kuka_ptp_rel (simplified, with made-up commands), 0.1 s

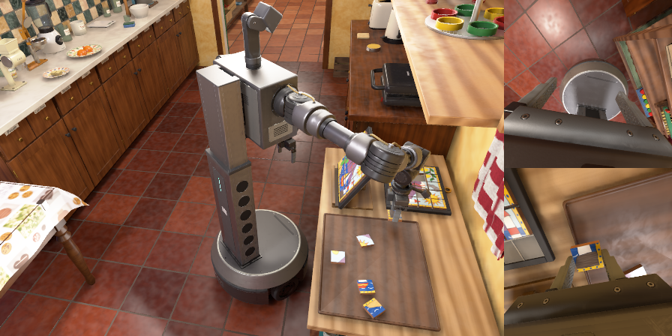R joints 84 94 -109 109 -67 -8 -31, 277 -599 789, -1 0 -100, -71 -71 1, 49. L joints -10 5 -31 115 -2 -105 33, 294 116 643, 0 0 -100, 0 -100 0, 110. Torso joints 696. Base. Camera -652 -1136 1826, 39 68 -63, 83 -55 -7

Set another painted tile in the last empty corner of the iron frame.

R: PTP_REL {A1 -0.36, A2 -2.98, A3 0.58, A4 -1.11, A5 0.10, A6 0.53, A7 2.44}
R: GRIP(39.3)
